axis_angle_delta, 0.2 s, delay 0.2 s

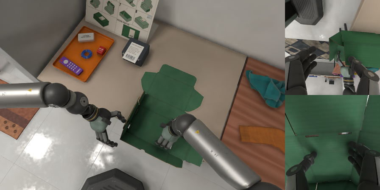R 540 -93 22, -3 13 -99, -100 -1 3, 85, tips 0 -52 145, 23 51 147, 0 50 147, -23 51 147. L 435 104 145, -1 -57 -82, 100 0 -1, 86, tips 0 53 145, 23 -51 147, 0 -51 147, -23 -51 146. Base. Camera 346 -40 942, 33 14 -93, 44 -90 2

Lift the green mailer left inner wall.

right position: -0.2 -0.2 -1.0; rotation: 0.71 0.00 -0.71 0.8; gripper: 8.8; thumb: 0.0 -0.2 0.0; index: 0.0 0.2 0.1; middle: 0.0 0.0 0.0; ring: 0.0 0.0 0.0
left position: 0.9 -5.3 2.3; rotation: 1.00 0.01 0.01 12.1; gripper: 8.7; thumb: 0.0 0.0 0.0; index: 0.0 0.0 0.0; middle: 0.0 0.0 0.0; ring: 0.0 0.0 0.0
base: 0.0 0.0 0.0
